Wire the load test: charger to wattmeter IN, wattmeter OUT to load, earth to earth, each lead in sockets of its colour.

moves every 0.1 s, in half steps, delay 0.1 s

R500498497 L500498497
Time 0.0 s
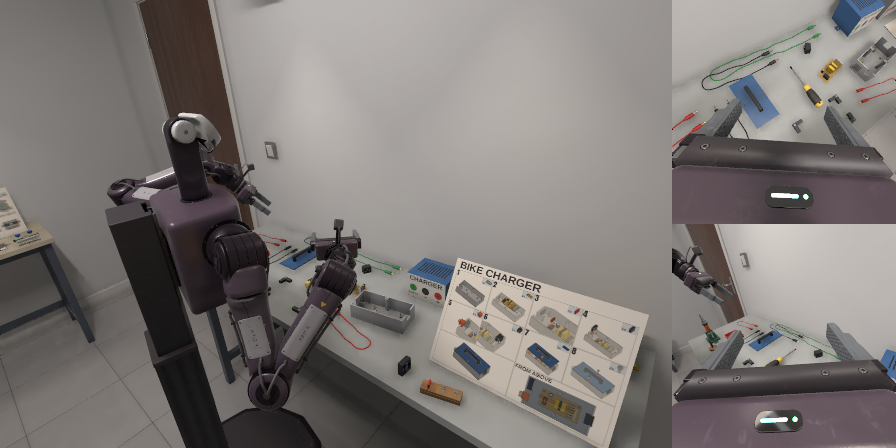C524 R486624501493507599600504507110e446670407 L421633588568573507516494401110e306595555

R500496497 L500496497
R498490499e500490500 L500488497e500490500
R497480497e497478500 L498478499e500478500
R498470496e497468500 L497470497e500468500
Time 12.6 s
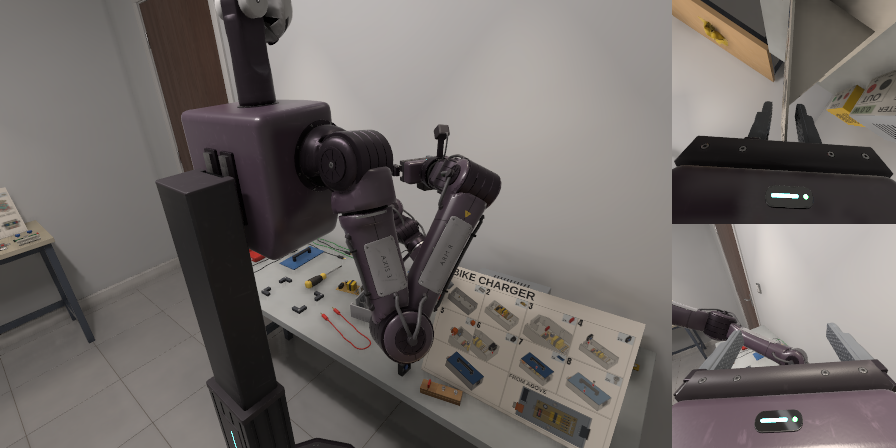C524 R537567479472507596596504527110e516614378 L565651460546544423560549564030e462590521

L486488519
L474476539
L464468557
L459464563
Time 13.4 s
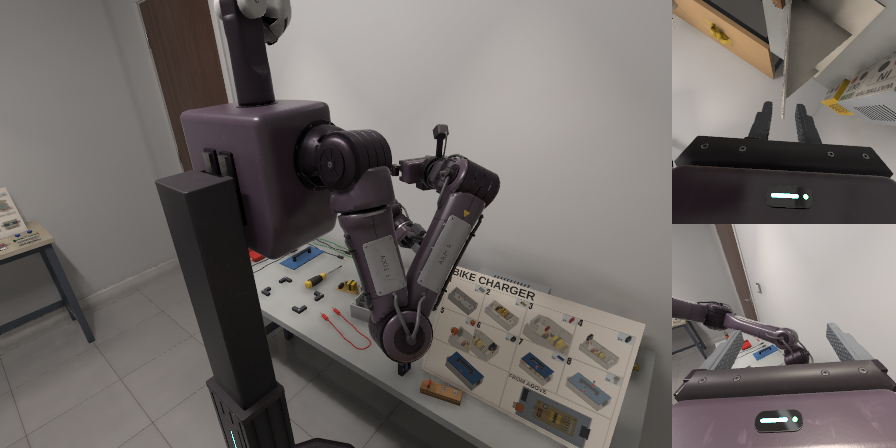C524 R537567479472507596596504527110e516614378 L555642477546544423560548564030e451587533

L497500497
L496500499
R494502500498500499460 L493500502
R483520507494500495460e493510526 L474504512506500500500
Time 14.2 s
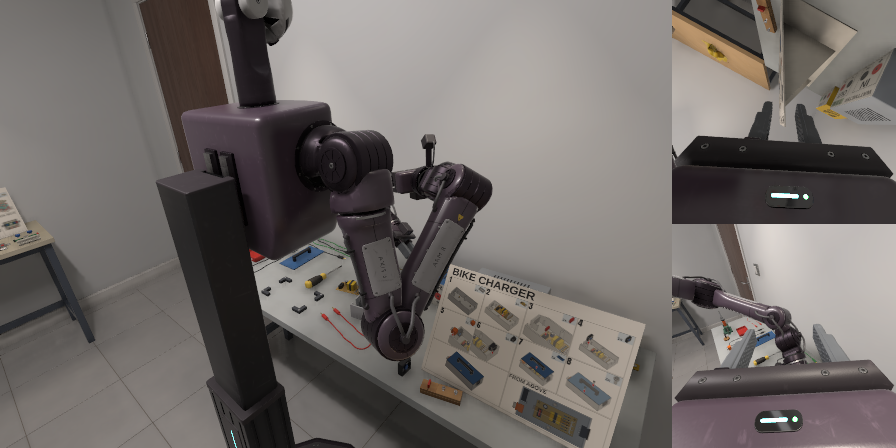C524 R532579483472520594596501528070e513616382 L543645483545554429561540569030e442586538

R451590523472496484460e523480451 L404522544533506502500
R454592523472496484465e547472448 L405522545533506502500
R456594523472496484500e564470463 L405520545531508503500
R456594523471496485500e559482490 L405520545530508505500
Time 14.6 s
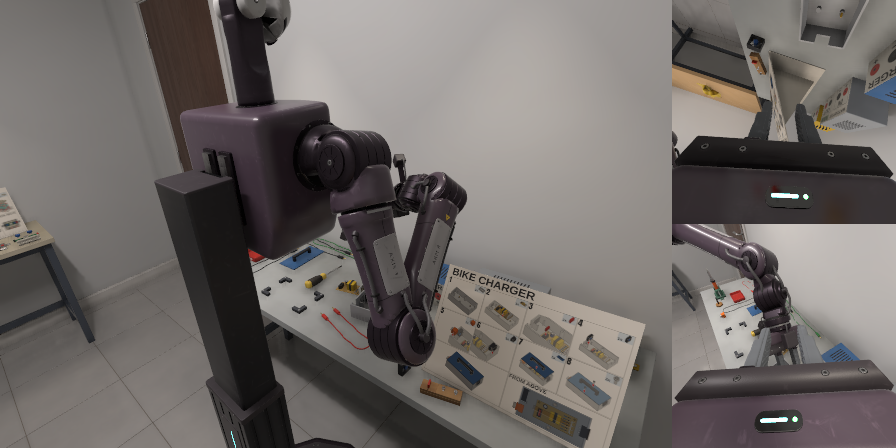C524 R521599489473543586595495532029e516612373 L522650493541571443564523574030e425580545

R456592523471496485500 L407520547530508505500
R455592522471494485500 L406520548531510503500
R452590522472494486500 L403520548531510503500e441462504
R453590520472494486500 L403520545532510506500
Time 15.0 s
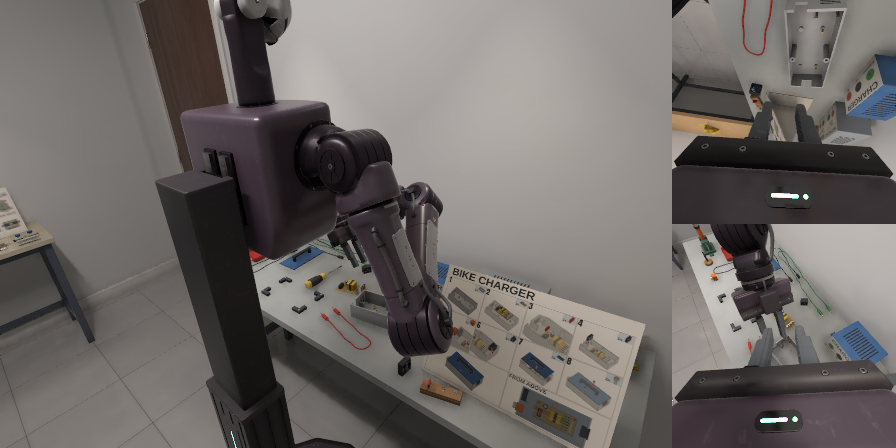C524 R511621494476564573593493537028e524611376 L501654504536584459568507573030e410573547

R456590520471492485500e492520564 L407518547530510508500
R456590520471492485500e487518568 L405518545530510508500
R456588520472492486500e487514568 L406518548530510508500
R455588519471492488500e487510568 L404518547530510508500
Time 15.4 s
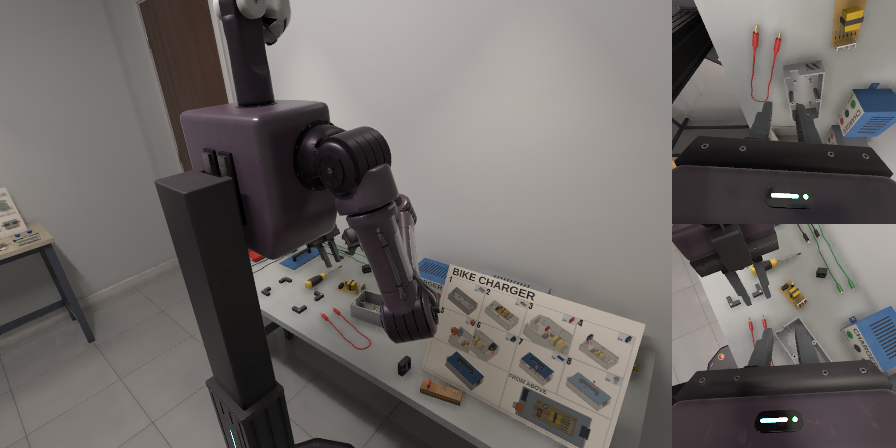C524 R501641500480581555589492544028e522615389 L480658515529593478574493567030e395564546

R455586519472492489500e484506571 L405518545529510509500
R457586519472492489500e483504572 L405518545531510511500
R457588519472492489500e483500575 L407516547531510511500
R457588519472492489500e484494576 L405514545528510511500
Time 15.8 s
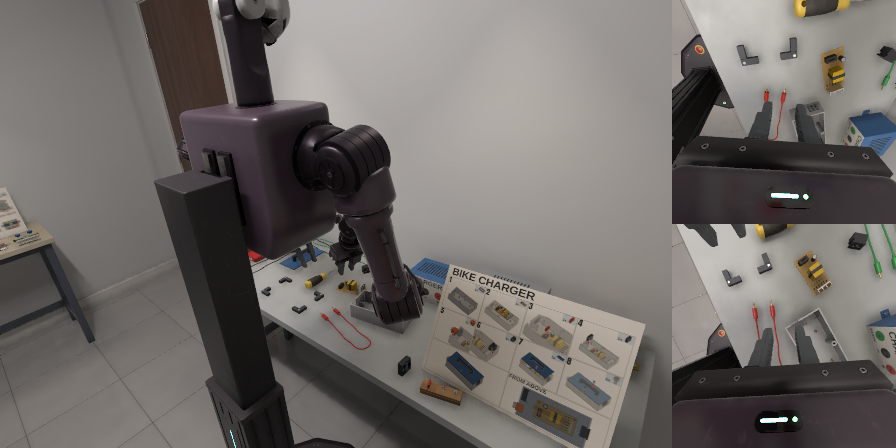C524 R491661505485593534586495551028e519617404 L459663526521598498580484558030e382557542

R462586517475492492500e487490573 L408514545528510511500
R468584515481494494500e497486561 L411514545528510511500
R480580511490496496500e504486548 L418512540525510511500
R489564506496498499500 L437508530521508510500
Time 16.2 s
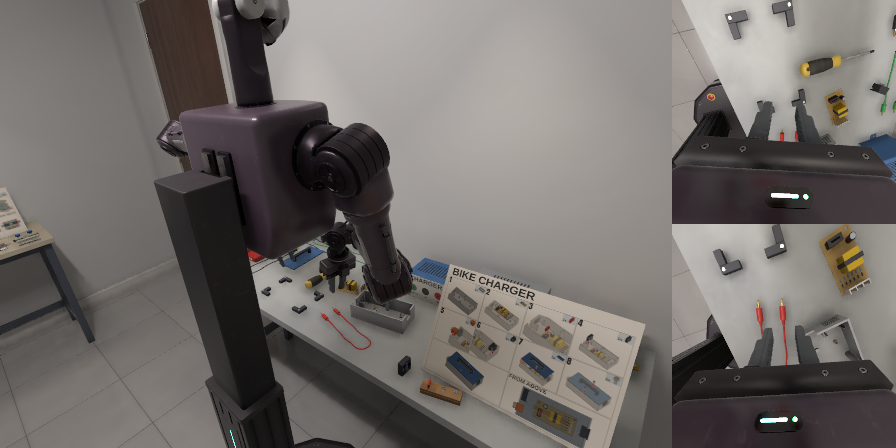C524 R483681509489598517583499556028e517615420 L438666537514598517585480548030e372549535

R495544503 L456506520515504507500
R500522500 L477502509507502504500
R501506498
hold
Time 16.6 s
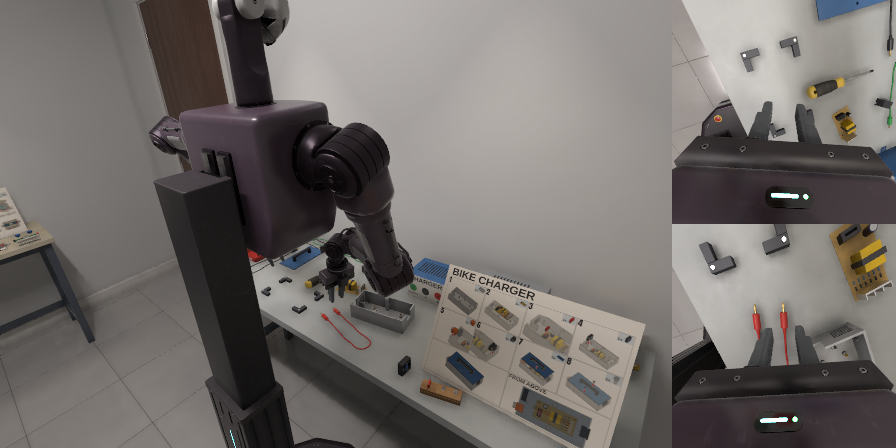C524 R482689510489598515582500557028e518613424 L430667542510596525588480543030e368545532

hold
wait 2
R500498494 L503498497
R498496493 L504498495
hold
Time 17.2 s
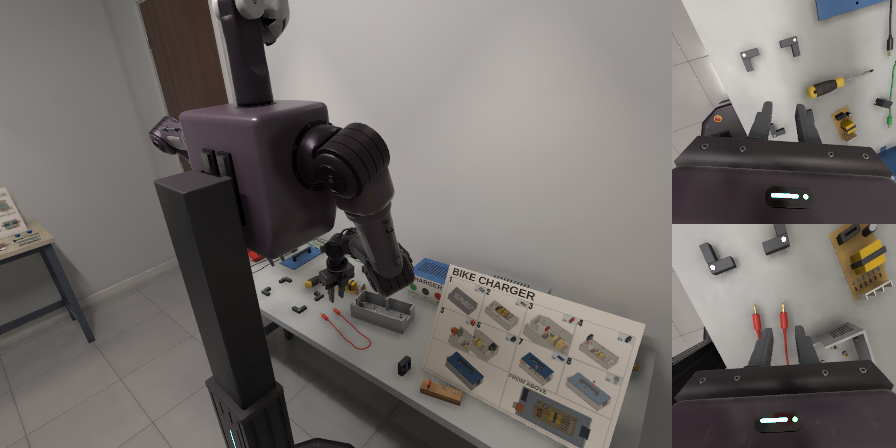C524 R482689510489598516582500557028e518613424 L430667542510596525588480543030e368545532

R500498497
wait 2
R500516497500502500500
R500534497500504500500e510490519
R499544502
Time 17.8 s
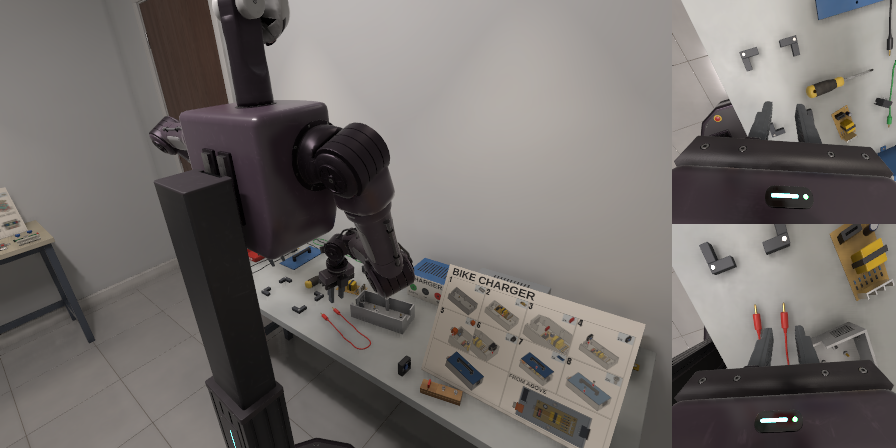C524 R482691510489598516583500556028e518613424 L431667541510596525588479543030e369545532

R499546504500502500500
R496540502 L500500497
R496530502e499490526
R499516502e504490520
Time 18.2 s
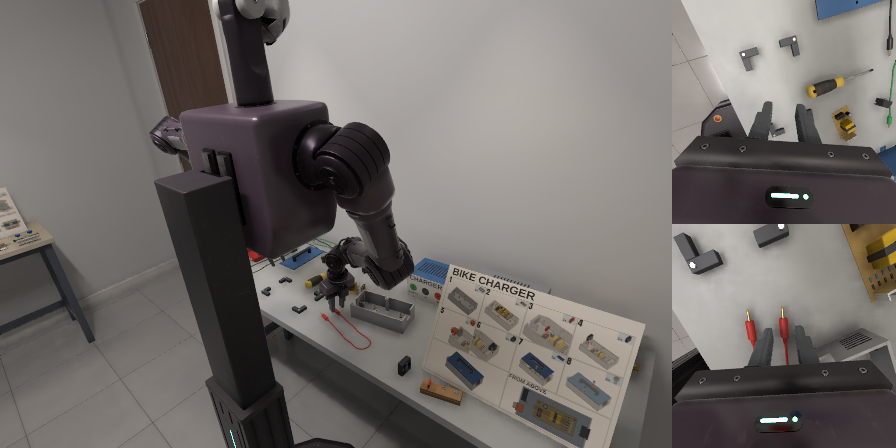C524 R481701511490598515584500555028e518611429 L431667541510596525588480543030e369546532

Re502496510
hold
hold
hold
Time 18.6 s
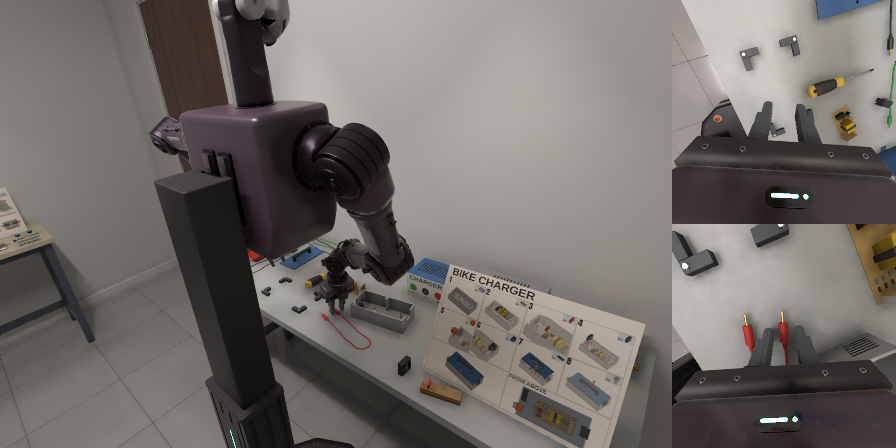C524 R481703512490598515584500555028e519610432 L431667541510596525588480543030e369546532

R500502497
R500506497501500498500
R500506497
R500506497
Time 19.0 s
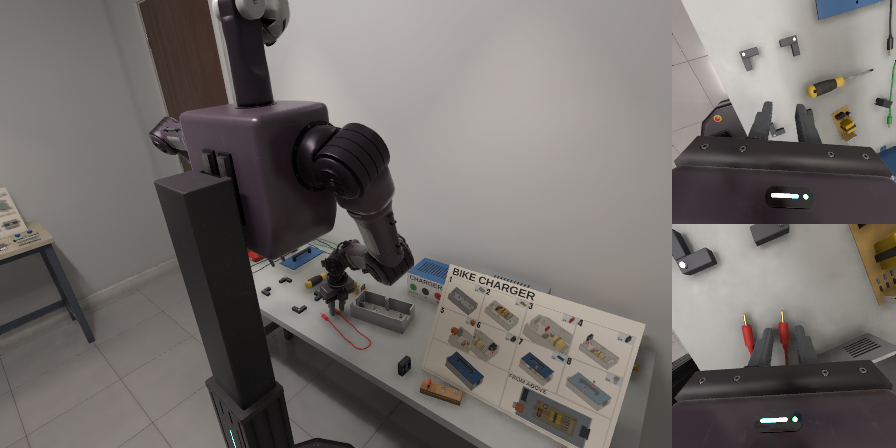C524 R481704511490598516584500555028e519610432 L431667541510596525588479543030e369546532

R500508497
R500508497
R500498497
hold
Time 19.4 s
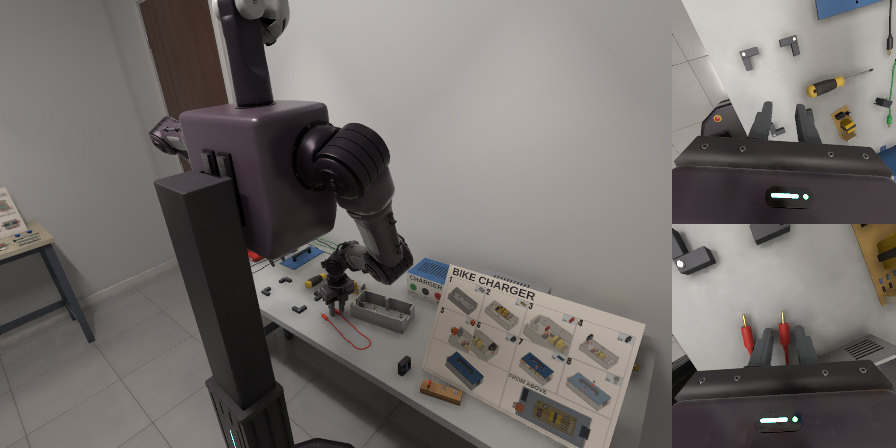C524 R481705511490598516584500555028e518610432 L431667541510596525588479543030e369546532

hold
hold
hold
hold
R503500497502500501500
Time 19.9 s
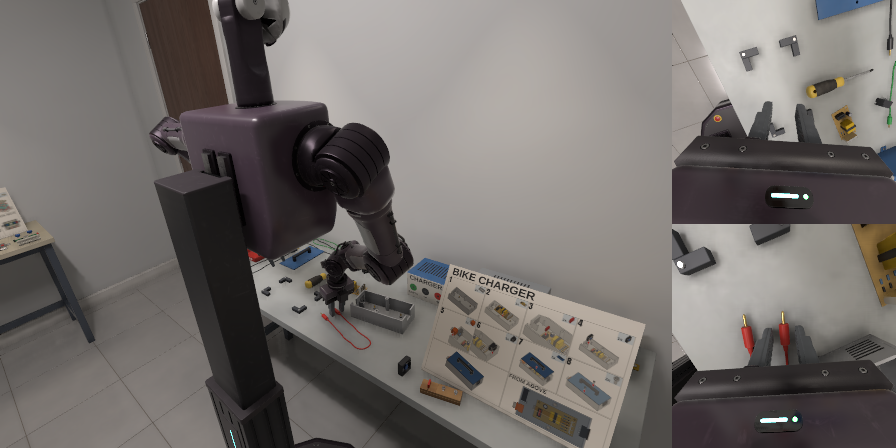C524 R481705511490598516584499555028e519610432 L431667541510596525588479543030e369546532

R504500495500500503472
hold
hold
hold
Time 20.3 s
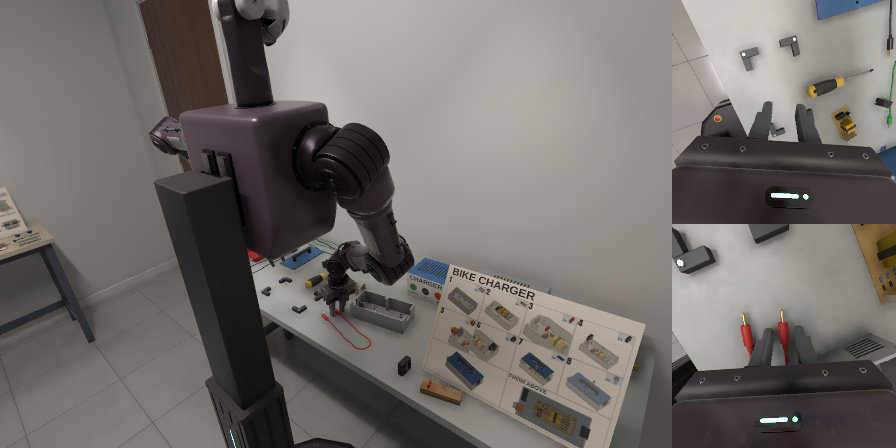C524 R481705511489598516584500555022e519610432 L431667541510596525588479543030e369546532

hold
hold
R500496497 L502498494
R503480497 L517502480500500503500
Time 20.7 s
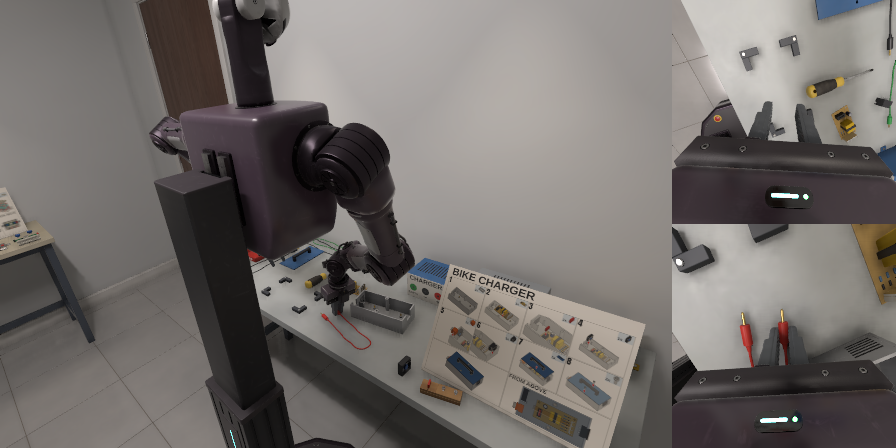C524 R481705511489598516584500555011e519610431 L431667541510596525588479543030e369546532

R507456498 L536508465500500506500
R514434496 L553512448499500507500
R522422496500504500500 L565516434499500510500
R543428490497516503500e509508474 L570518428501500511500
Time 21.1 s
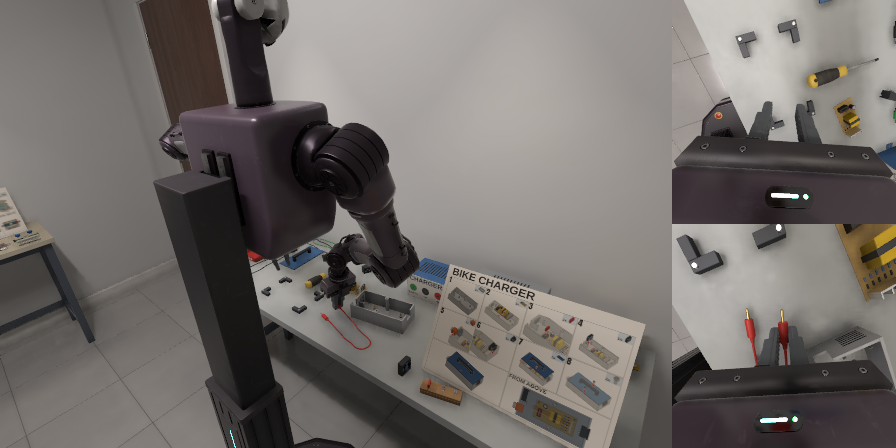C524 R483696511489598516584500555012e522610429 L438669534507597525588483543030e375553537

R564440487496530505500e505510467 L573520428499502510500
R580456484495542506500e503510469 L573518428498500511500
R585466484493548508500e501508474 L571518427500500513500
R584472482493546508500e499506480 L572518425501500511500e647582489
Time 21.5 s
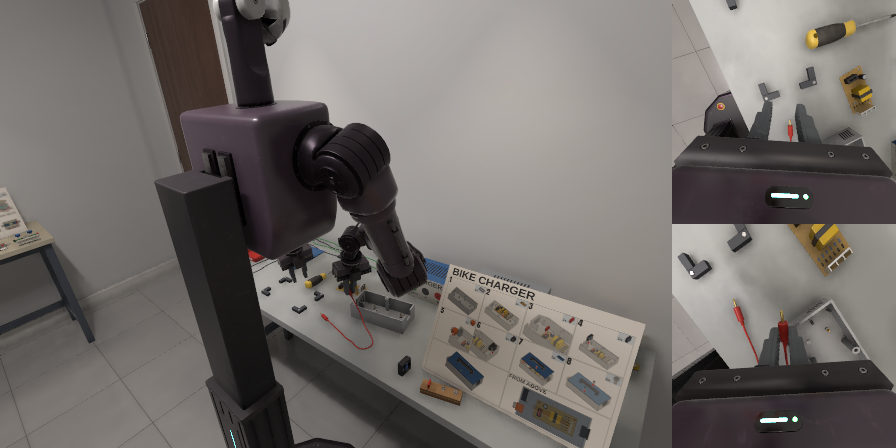C524 R496682509489598516593504536012e525612421 L454674519499597524590490543030e398574543

R577474484495542506500e498504487 L572518425499500510500e658552486
R557480489496532505500e497502495 L565524434498500511500e650526482
R538486493497522503500 L554534446499500510500e630508478
R517492496 L530538471500500506500e582496484
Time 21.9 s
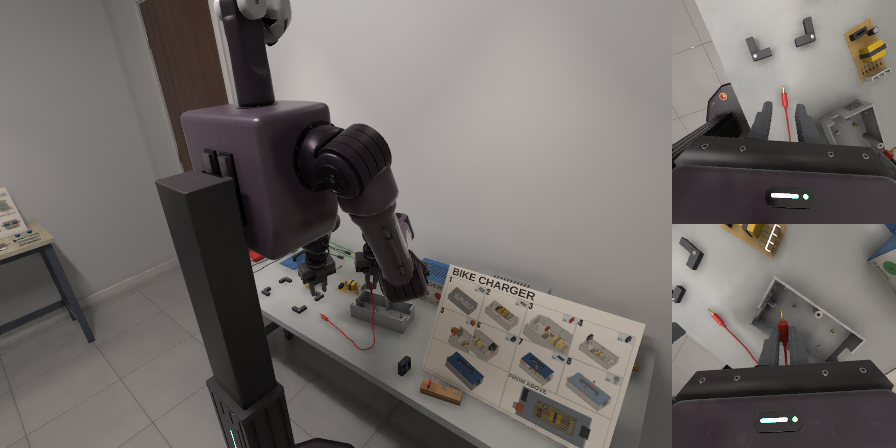C524 R513677506489598516599510505012e524614417 L469679504491597523590498543030e430587540

L507538492e536492494
L496524502e511494502
hold
hold
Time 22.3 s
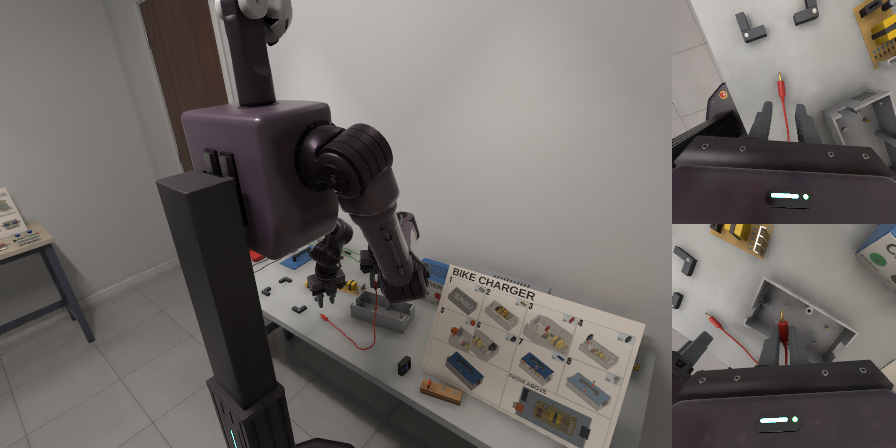C524 R515676505489598516599511501012e524614417 L473687500489596524590500543030e442587537

R500498497500502500500
hold
hold
hold
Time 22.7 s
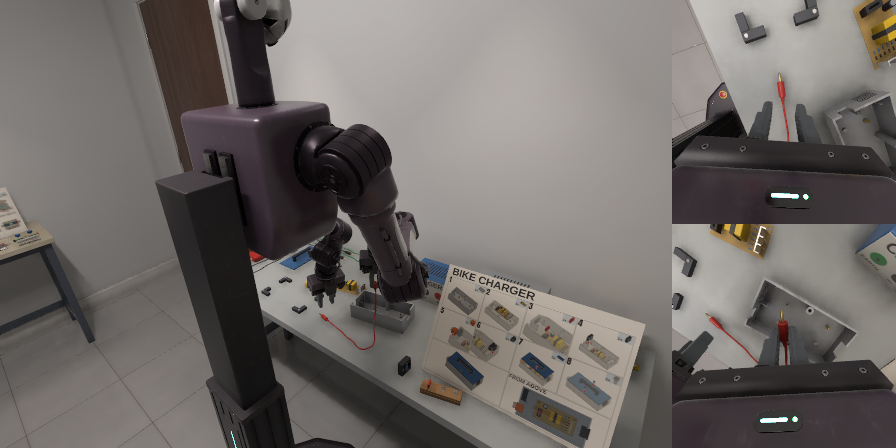C524 R515676505489598516599511500012e524614417 L473686501489597523591500542030e442586538

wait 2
R500500500
hold
R498498499
hold
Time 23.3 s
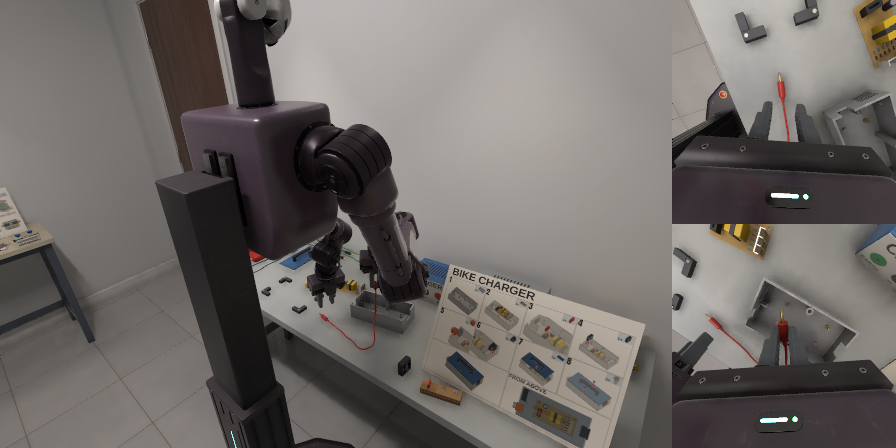C524 R515676506489598516599511500012e524614417 L473686501489597523591500542030e442586538

L497498497
L494508500500496500500
L493528505500486500500
L491544508500478500500
L488556511500474500500
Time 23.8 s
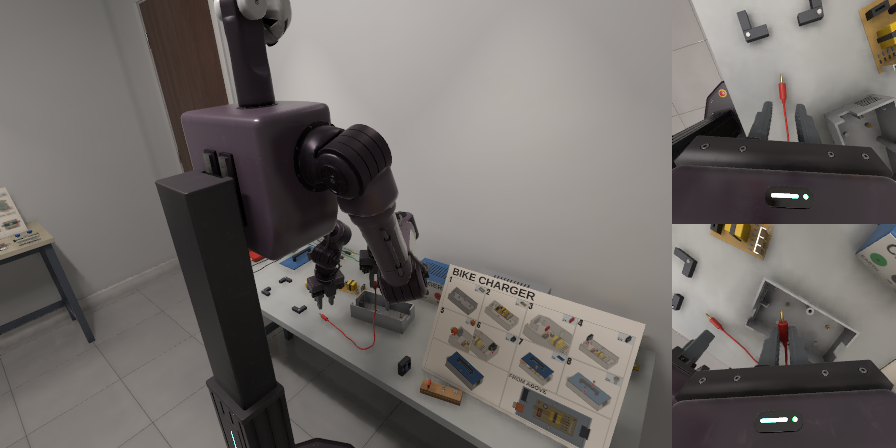C524 R515676506489598516599511500012e524614417 L472689501488597523588500547030e441588537

L488556511500478500500
L489544509500488500500
L493532505
L496524502
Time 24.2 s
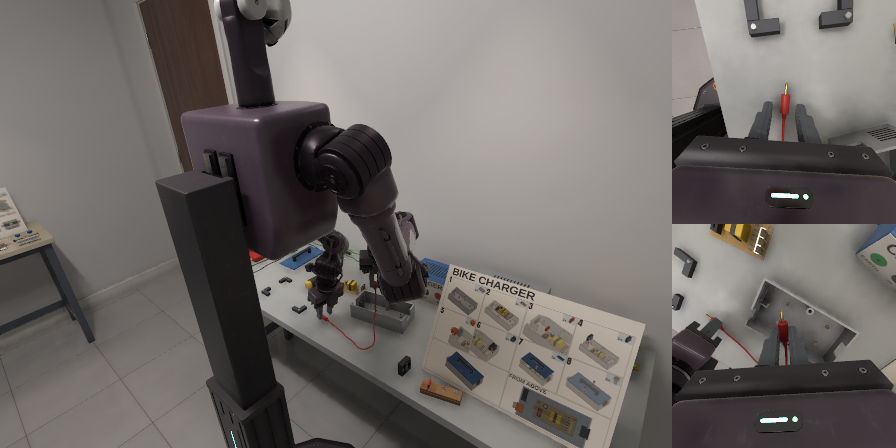C524 R515676506489598516599511500012e524614417 L470701504484596521580501560030e439591535

L500514500501500498470
hold
hold
hold
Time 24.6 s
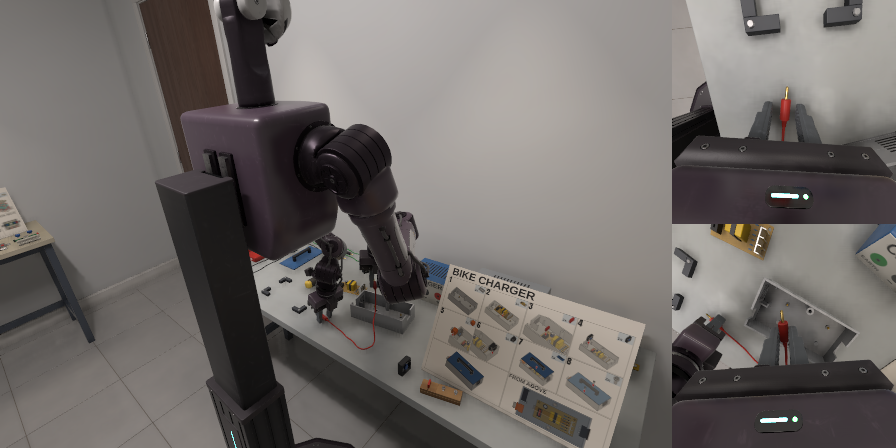C524 R515676506489598516599511500012e524614417 L470705504484596521580500560030e439593534

hold
hold
R492496501 L493488499
R478488507 L479470500
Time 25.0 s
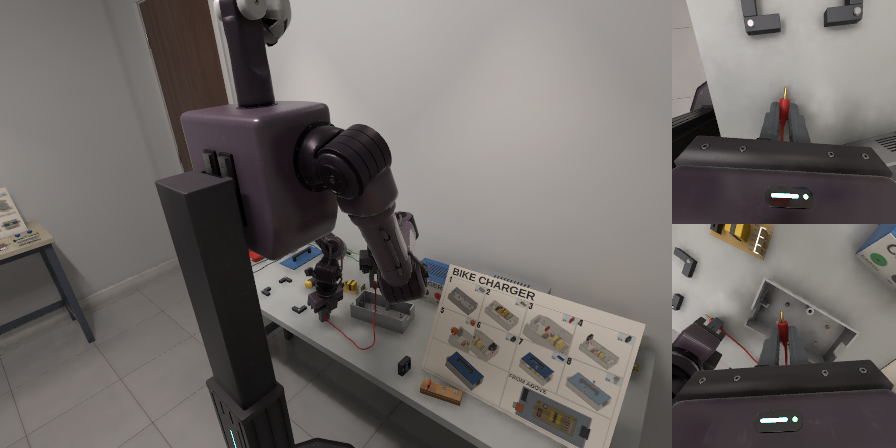C524 R515676506489598516599511500012e524614417 L470705504484597521580500560012e439593534

R461482514 L463446500
R448476521 L449426501e461464535
R441470523 L451420502498510499500
R441462523501504498500e448500527 L465420504494530498500
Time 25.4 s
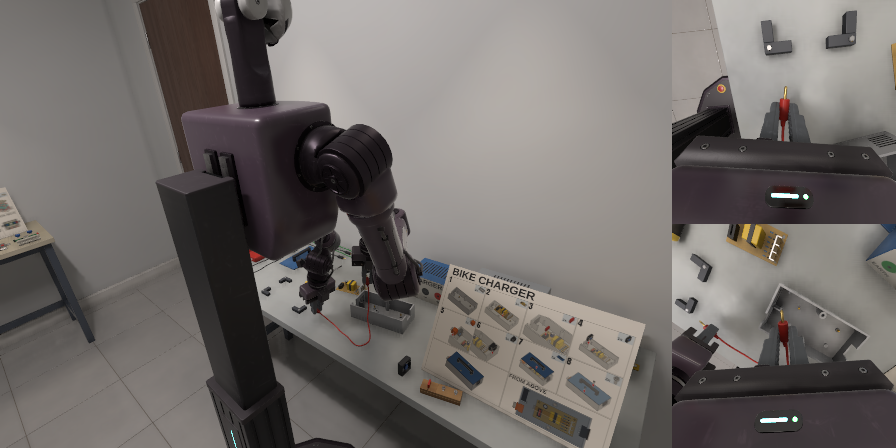C524 R507673509489598516599511500012e520614421 L462694505485597521580500560012e432587540

R471460509501514498500e435508505 L488432505494546498500
R523464486503524497500e442514479 L512454505494558495500
R557464470504530495500e450514463 L533462510495562493500
R563456467504536493500e452510461 L554454520498562493500
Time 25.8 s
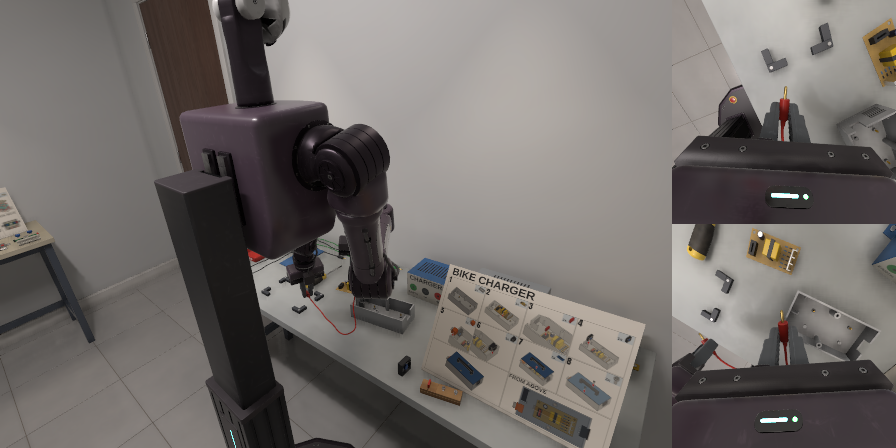C524 R502665511492598518599509490012e507616422 L459680506495598520595499531012e424577547

R550444472505540494500e459508465 L566446531500556494500
R535432478508542494500e470506471 L571442540501542496500
R526424483508542494500e484504476 L575438541501532496500
R523424483508542494500 L576438537501528496500
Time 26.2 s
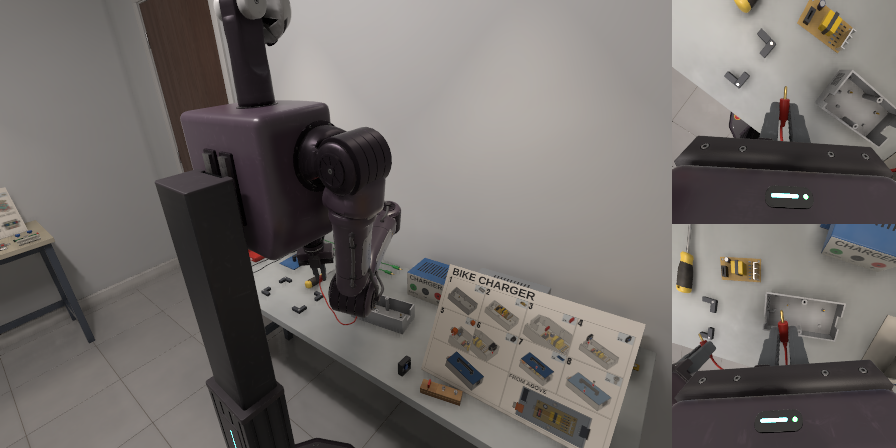C524 R513653505503597523592507461012e497617413 L473668513507598518599495490012e424566551

R529428475510538495500 L577434527504528495500
R537436466508532497500 L576428516504532495500
R545448457507524498500e483500486 L577424500504536495500
R552462452504514498500e486500480 L573422483507540495500
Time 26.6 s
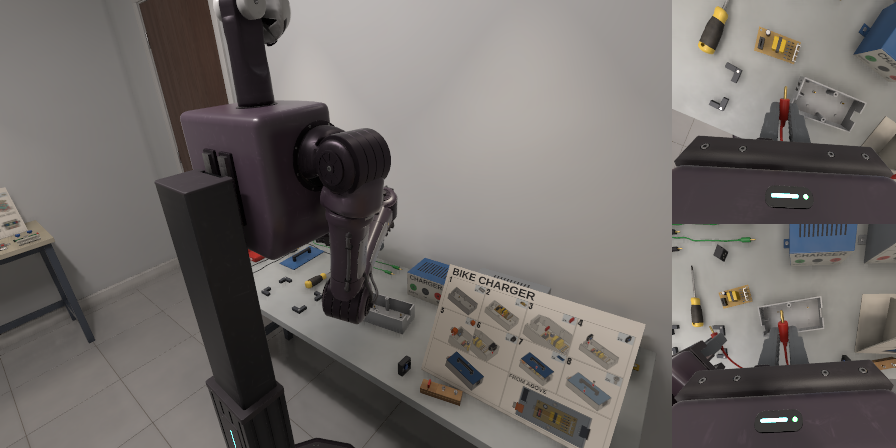C524 R520637500513595527577507437012e494618409 L490654520515597517594492467012e429557553

R552474452503508500500e482498484 L567422471508542494500
R546484455e483498486 L561426463508540494500
R538490462e489500488 L548438465508534494500e543458493
R528492471e495500493 L535454472507526495500e536452492
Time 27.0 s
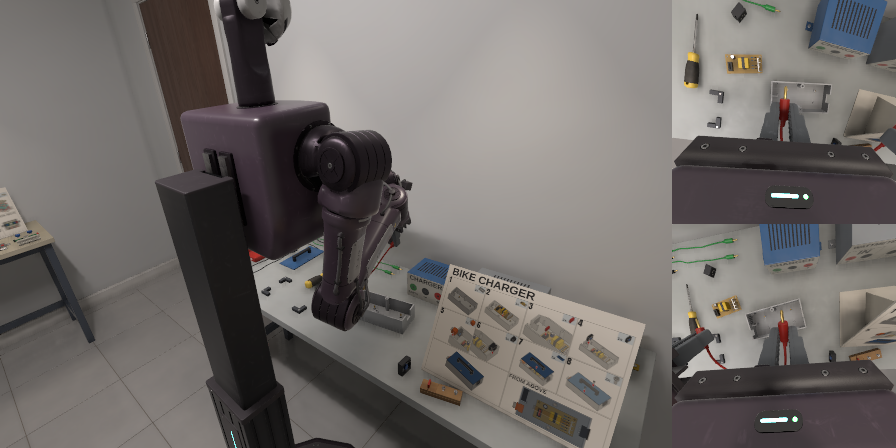C524 R531631490515595528572509431012e489617405 L506637515524596516579490439012e439549552

R516494482e501500496 L520472483504516498500e524464494
Re506500500 L507488492e510484498
L500498497
hold
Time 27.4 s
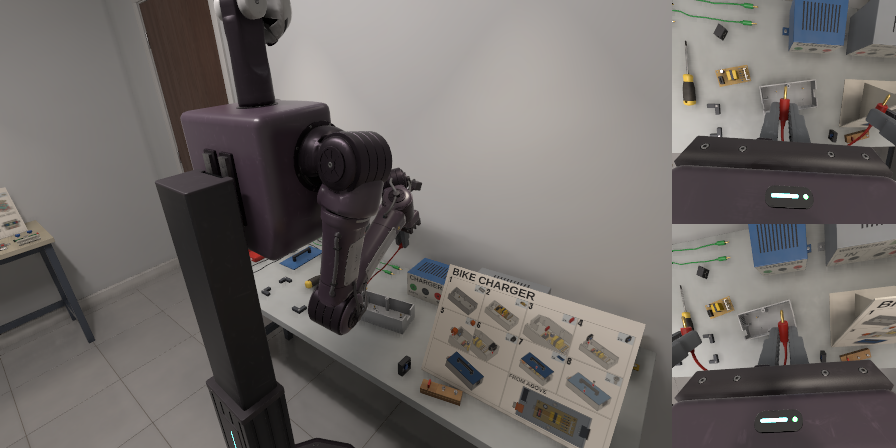C524 R535630486515595528572509431012e488617403 L511630511528595516570491429012e444541551

hold
hold
Re517504493
Re526504485
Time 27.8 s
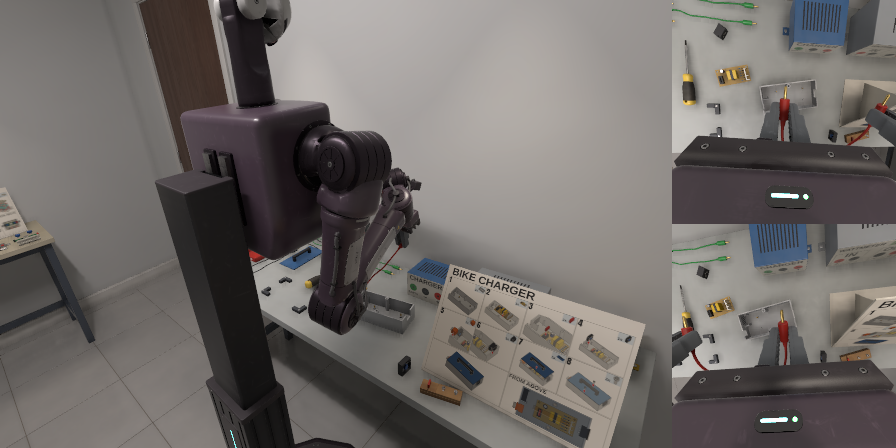C524 R535630487516595528572508431012e488617403 L511630511528595516570491429012e445541551

hold
hold
hold
B502499500
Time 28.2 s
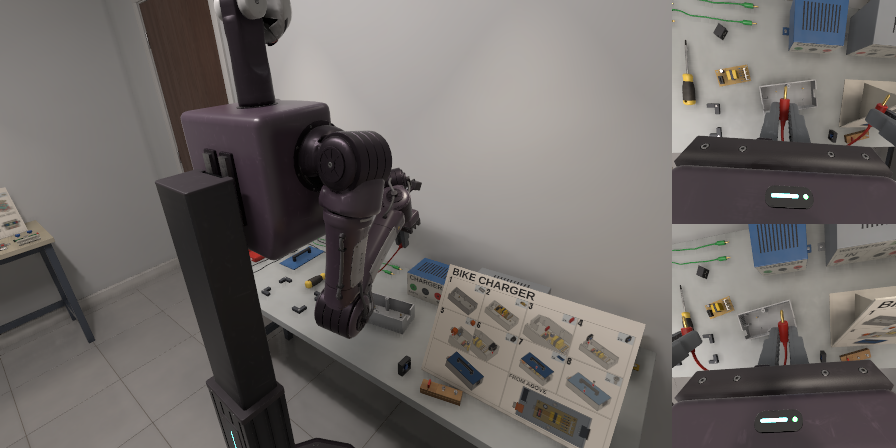C524 R535630486516595528572508431012e491618401 L511630511528595516570491429012e445541551

B509492502
R501500498 B520482505
B531472508
B537468509
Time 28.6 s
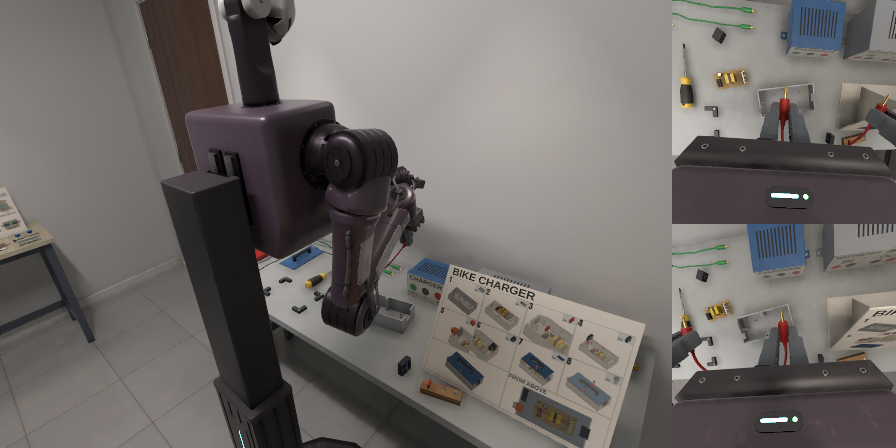C524 R541629488516595528573508432012e497618401 L516630512529594516571491430012e449541551

B537468509
B530474507
B518484505
hold
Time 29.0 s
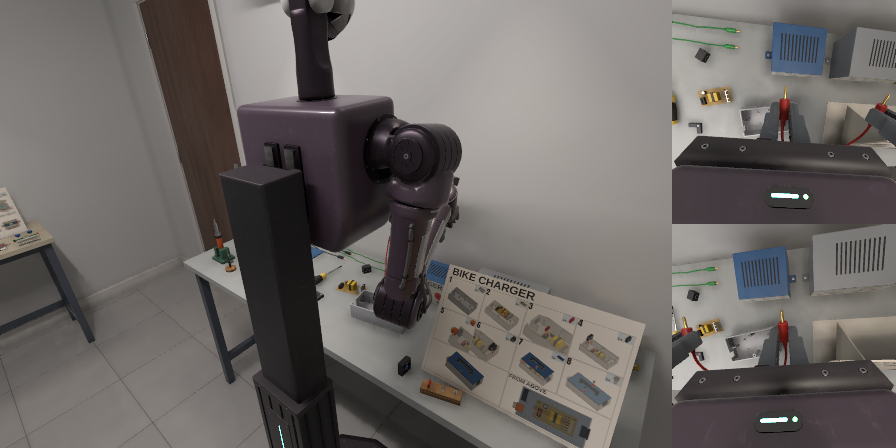C524 R563631492514595529574509434012e518618405 L538631516526595517573492432012e467541553

hold
hold
hold
hold
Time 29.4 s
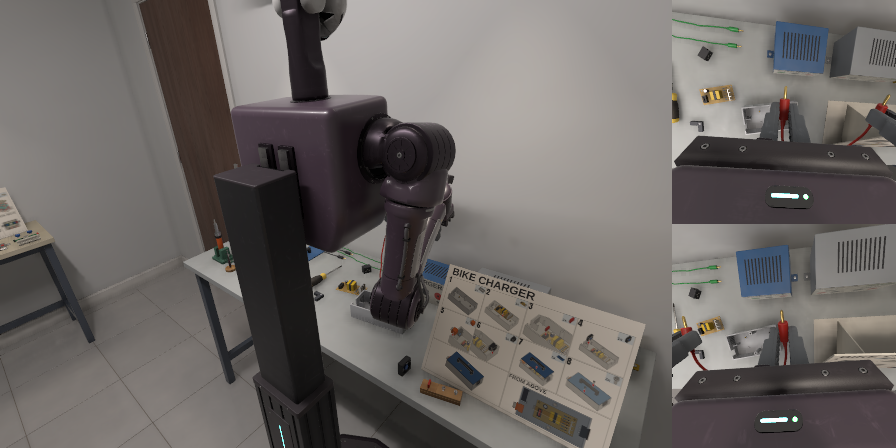C524 R558629492515595529575508434012e520618404 L533629515528594517573491432012e467541553

hold
hold
hold
hold
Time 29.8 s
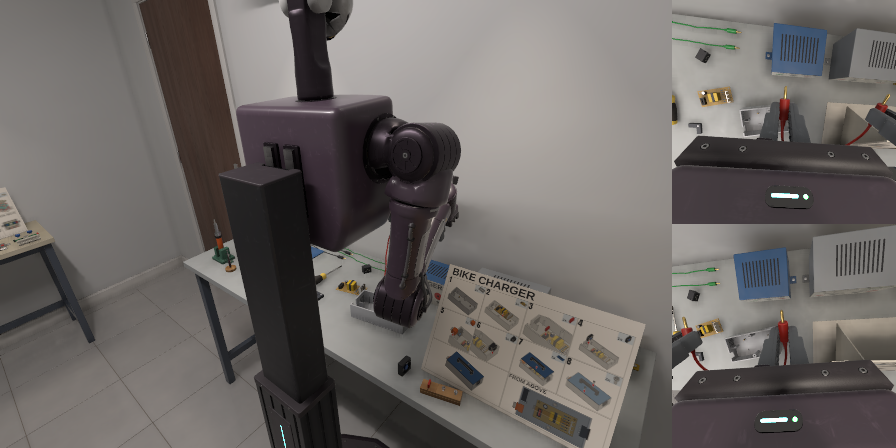C524 R562630492514595529575509434012e520618405 L536630516527595517573491432012e468541553

hold
hold
hold
hold
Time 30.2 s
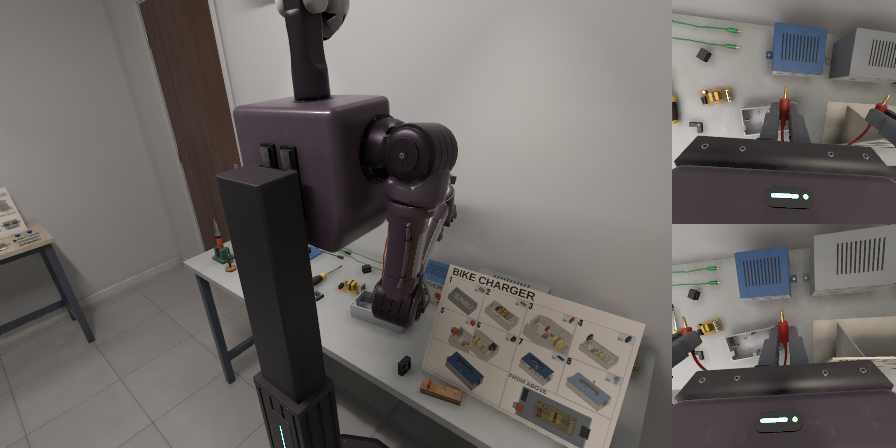C524 R560630492515595529575508434012e520618404 L535630515528595517573491432012e468541553

hold
hold
hold
Re521502491
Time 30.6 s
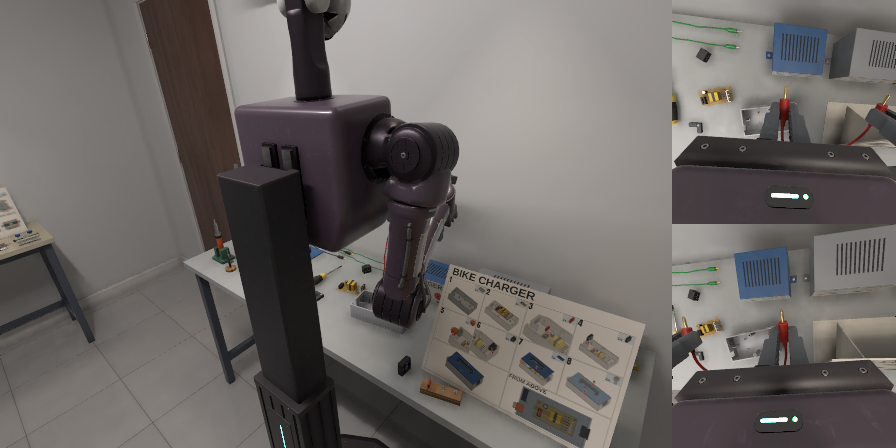C524 R561630492515595529575509434012e520618405 L536630515527595517573491432012e468541553

Re538504480
Re545504478
Re545502481
Re546500484
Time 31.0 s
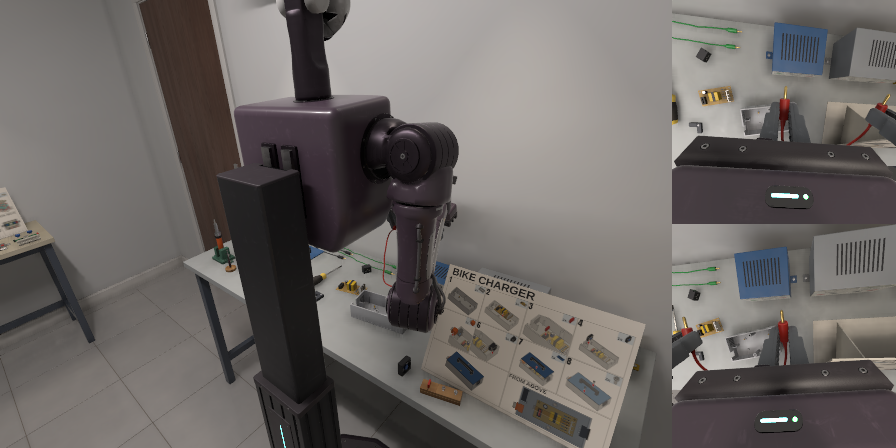C524 R561630492515595529575508434012e526619400 L536630515528595517573491432012e468541553

Re547498488
Re548496491
Re548496496
Re547494501
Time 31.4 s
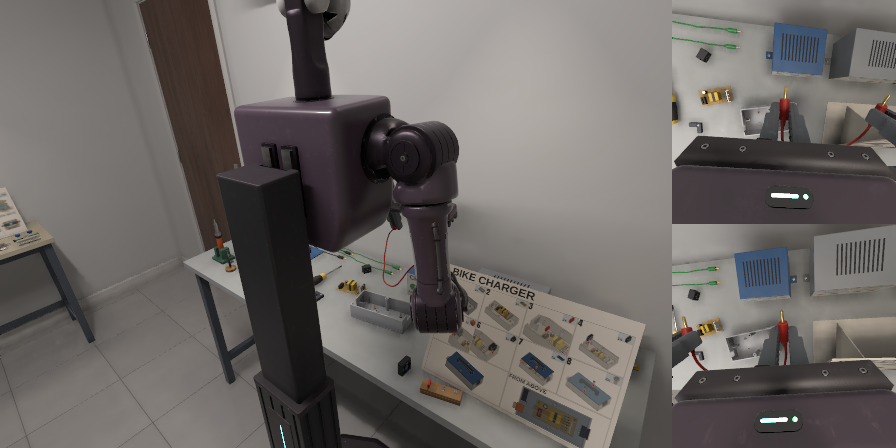C524 R561630492515595529575508434012e537618397 L536630515528595517573491432012e468541553

Re547492504
Re547490506
Re547490509
Re548488512
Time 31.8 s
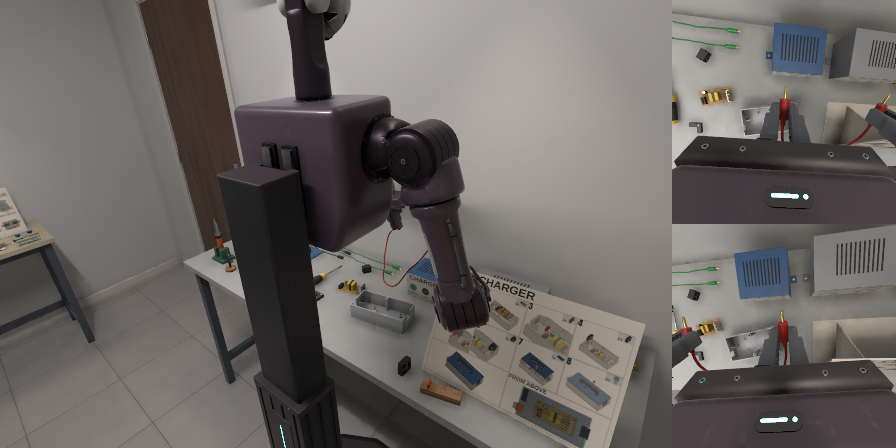C524 R561630492515595529575508434012e548616396 L536630515528595517573491432012e468541553

Re541488514
hold
hold
hold
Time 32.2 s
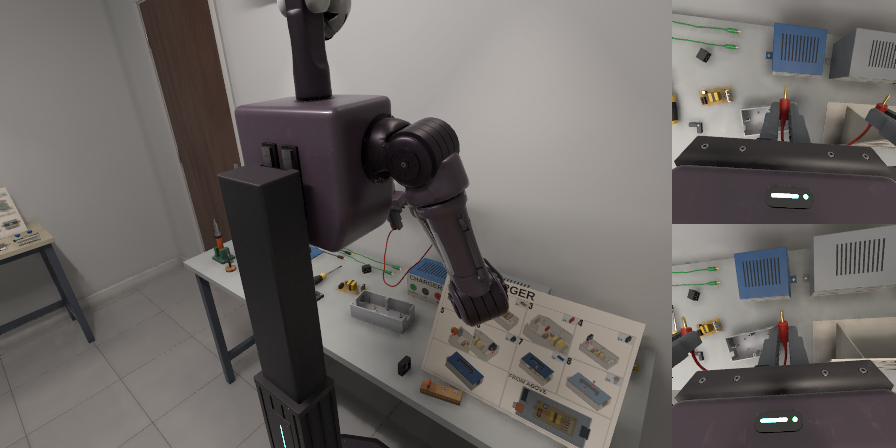C524 R561630492515595529575508434012e556614397 L536630515527595517573491432012e468541553

R522500508500500497500e480508511 L519500506502500501500
R548502518498500496500e460514521 L542502515503500503500
R575510523498502493500e453516530 L564508524507498504500
R591518523496502489500e460512531 L578516525509498505500
